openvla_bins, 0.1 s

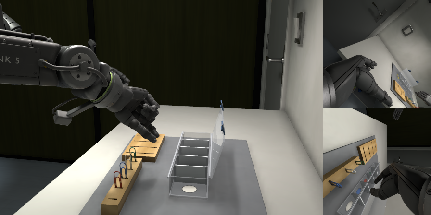R -17 52 623, 68 73 6, 16 -22 96, 6, tips 13 26 104, 13 53 106, 5 36 62, -8 33 56, -18 33 50. L -161 -103 1101, 27 32 -91, -87 -32 -37, 81, tips 13 10 103, 18 -89 104, 3 -89 105, -11 -90 102, -24 -88 86. Base. Camera 302, -1 -97 -25

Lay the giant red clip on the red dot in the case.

118 133 117 128 129 119 20 128 128 128 128 128 128 128 128 128 128 128 128 128 128 128 128 128 128 128 128 128 255 128 128 128 128 128 128 128 128 128 128 128 128 128 128 128 128 128 128
